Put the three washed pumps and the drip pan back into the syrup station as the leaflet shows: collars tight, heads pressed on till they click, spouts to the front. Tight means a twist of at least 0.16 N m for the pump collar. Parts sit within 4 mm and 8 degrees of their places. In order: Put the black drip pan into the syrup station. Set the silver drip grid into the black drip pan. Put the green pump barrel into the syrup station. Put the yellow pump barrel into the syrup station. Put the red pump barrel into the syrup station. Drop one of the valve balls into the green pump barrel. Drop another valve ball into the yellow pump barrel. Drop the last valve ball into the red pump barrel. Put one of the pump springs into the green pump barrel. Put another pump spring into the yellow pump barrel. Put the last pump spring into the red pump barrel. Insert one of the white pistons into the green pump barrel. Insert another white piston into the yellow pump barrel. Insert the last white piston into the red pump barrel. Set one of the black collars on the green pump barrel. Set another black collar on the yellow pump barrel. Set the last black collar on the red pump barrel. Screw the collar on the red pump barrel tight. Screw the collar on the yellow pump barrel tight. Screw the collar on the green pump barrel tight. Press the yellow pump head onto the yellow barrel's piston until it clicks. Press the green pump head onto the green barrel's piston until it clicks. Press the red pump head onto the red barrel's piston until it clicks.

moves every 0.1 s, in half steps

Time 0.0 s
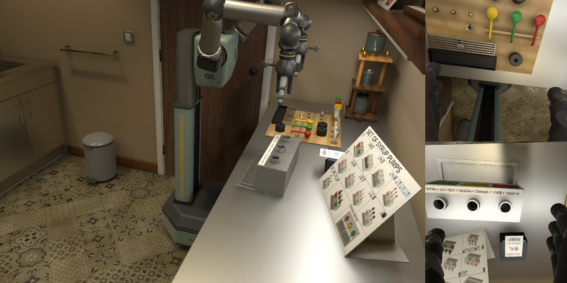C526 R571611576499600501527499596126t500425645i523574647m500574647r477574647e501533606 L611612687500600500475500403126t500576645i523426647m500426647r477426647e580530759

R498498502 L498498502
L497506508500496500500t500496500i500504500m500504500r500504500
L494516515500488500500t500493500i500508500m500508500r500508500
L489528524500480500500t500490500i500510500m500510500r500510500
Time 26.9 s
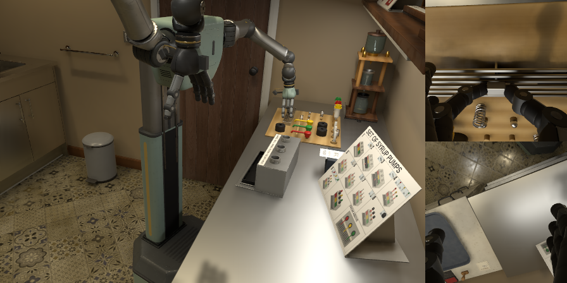C526 R485580455500600501558500582126t500425645i523574647m500574647r477574647e429502506 L618682720516599493541500591018t500519644i523421645m500483646r477420644e546570740

L498498498
hold
L498486498
L498466500
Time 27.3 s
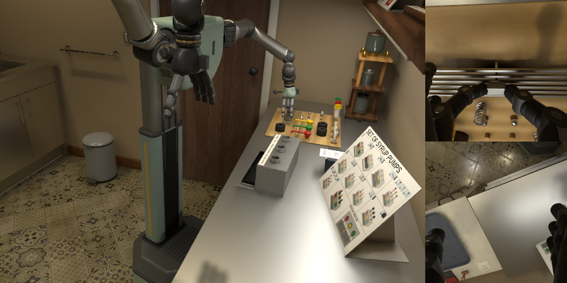C526 R485580455500600501558500582126t500425645i523574647m500574647r477574647e429502506 L618680719516598493541500591018t500519644i523422645m500483646r477421645e546570740

L495446491
L492434473
L487434447
L481442422
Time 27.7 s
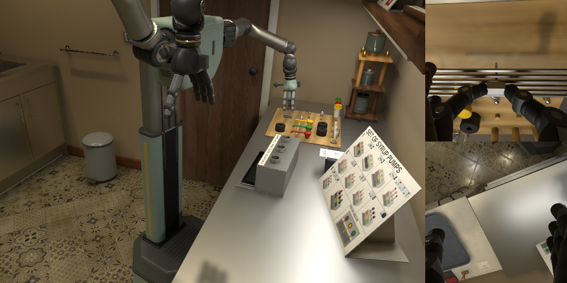C526 R485580455500600501558500582126t500425645i523574647m500574647r477574647e429502506 L617667711516598493541500591018t500519644i523422645m500483646r477421645e542569742

L479452402
L478462396500502500500e525506489
L476468396e534506485
L476470396e546498480
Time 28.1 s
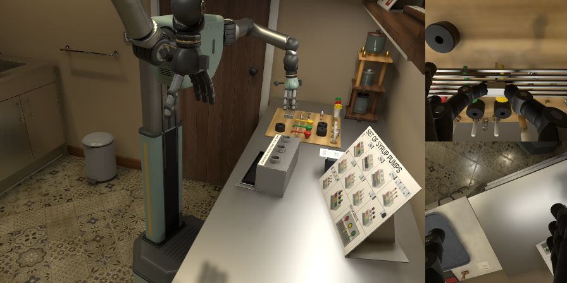C526 R485580455500600501558500582126t500425645i523574647m500574647r477574647e429501506 L612659689516598493542500591018t500519644i523422645m500483646r477421645e546569740

L474474395e553500475
L476472394
L478472394500502502500
L476472394
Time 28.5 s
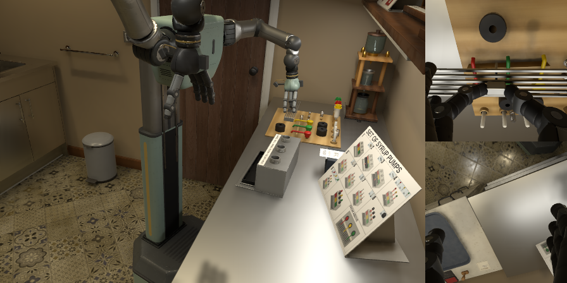C526 R485580455500600501558500582126t500425645i523574647m500574647r477574647e429501506 L608654665516599493542499591018t500519644i523422645m500483646r477421645e559568733

L474472397
L474472397
L470472397498502500500
L468470399
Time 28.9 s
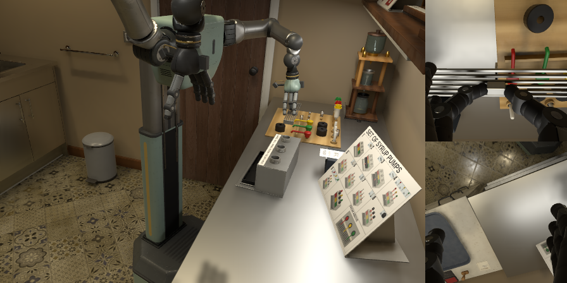C526 R485580455500600501558500582126t500425645i523574647m500574647r477574647e429501506 L602648642516598493543500590018t500519644i523422645m500483646r477421645e576566719

Re504500499 L466470398e572472408
L464472398e567452396
L462470398e558436389
L456472401500502500500e545424385
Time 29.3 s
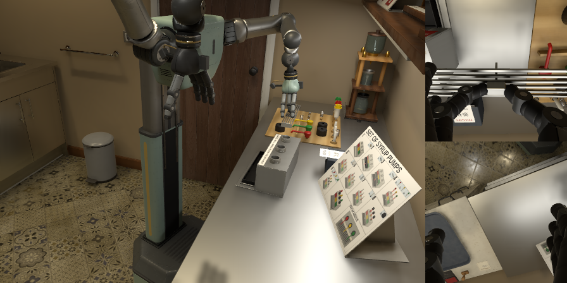C526 R485580455499600501558500582126t500425645i523574647m500574647r477574647e429501506 L595642619516598492543500590018t500519644i523422645m500483646r477421645e590556698

L453472405e530416379
L451470410e518428379
L446470410e510448382
L440472411e498448381
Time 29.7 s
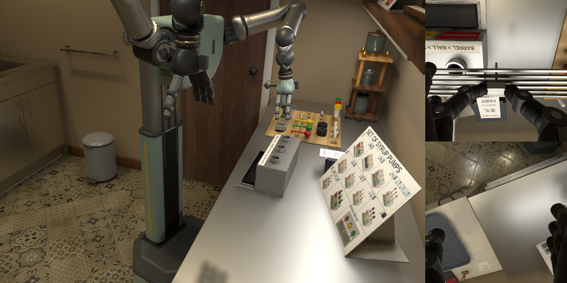C526 R484580455500600501558500582126t500425645i523574647m500574647r477574647e429501506 L584636599516598493544500590018t500519644i523422645m500483646r477421645e595541671

L434472414e486446383
L433474420500502500500e481458392
L427480421e479474392
L423490424e475486392
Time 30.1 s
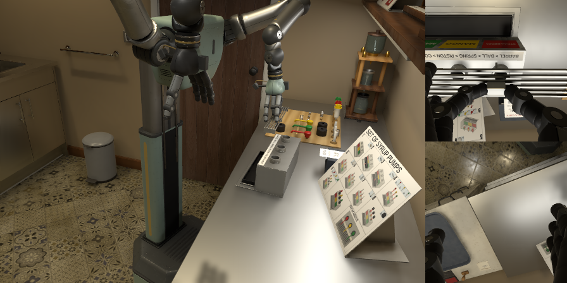C526 R484580454500600501558500582126t500425645i523574647m500574647r477574647e429501506 L568631580516598493545499590018t500519644i523422645m500483646r477421645e591531646

L426508429e474502395
L433530436e474518401
L444554447498502502500e478536412
L461580463
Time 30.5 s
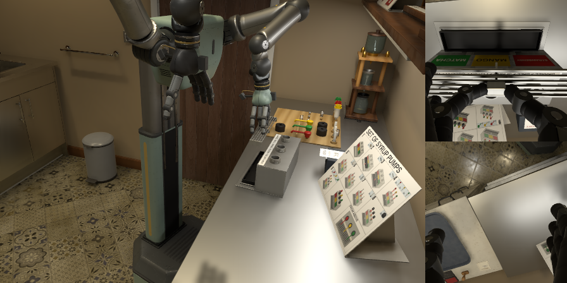C526 R484580454500600501558499582126t500425645i523574647m500574647r477574647e429501506 L555640566515599493545500589018t500519644i523422645m500483646r477421645e585534624

L477592481498502500500
L489594495
L496580501
L501556504
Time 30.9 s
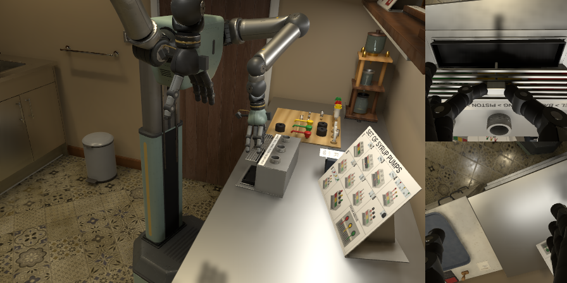C526 R485580454500600501558499582126t500425645i523574647m500574647r477574647e429501506 L553659564515599492546500589018t500519644i523422645m500483646r477421645e585548614

L499536504
hold
hold
hold
hold
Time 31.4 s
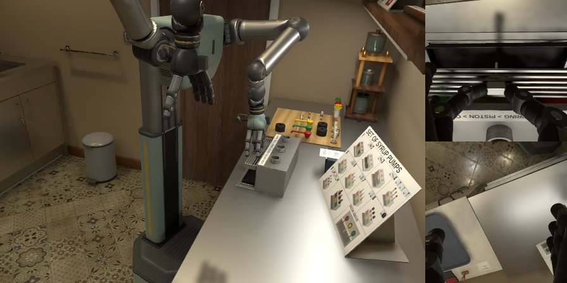C526 R484580454500600501558499582126t500425645i523574647m500574647r477574647e428501506 L553663564515598492546500589018t500519644i523422645m500483646r477421645e585552613

hold
L501498504
L501498506
L501498506
hold
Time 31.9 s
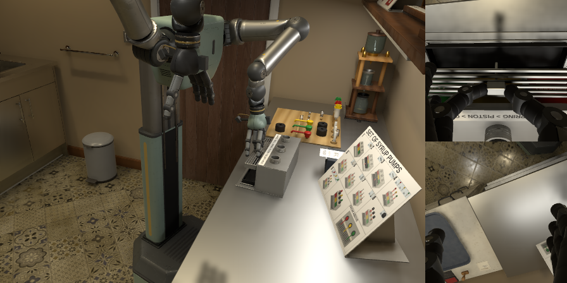C526 R484580454500600501558499582126t500425645i523574647m500574647r477574647e429501506 L553663565515598492546500589018t500519644i523422645m500483646r477421645e585552614

hold
L498500502495500495500
L497504504490500489500
L495508507487500482500
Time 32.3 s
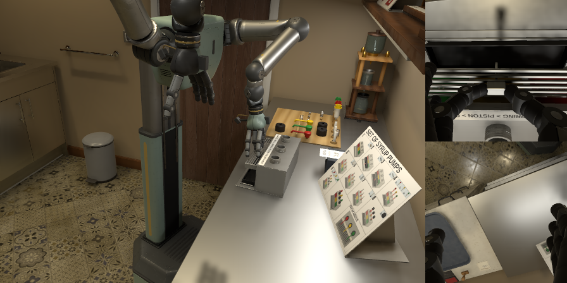C526 R484580454500600501558499582126t500425645i523574647m500574647r477574647e429501506 L553663565519597489546501589018t500519644i523422645m500483646r477421645e585552613

L495512507483500478500
L495518505485500480500
L497522504488500485500
L499522504
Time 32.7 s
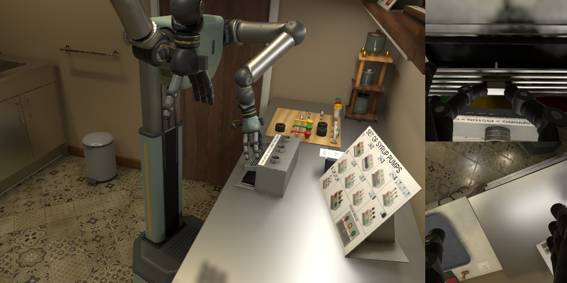C526 R484580454500600501558499582126t500425645i523574647m500574647r477574647e429501506 L553667565533592479546504589018t500519644i523422645m500483646r477421645e580556606

L499518504
L501516504
L500518502
L498512502
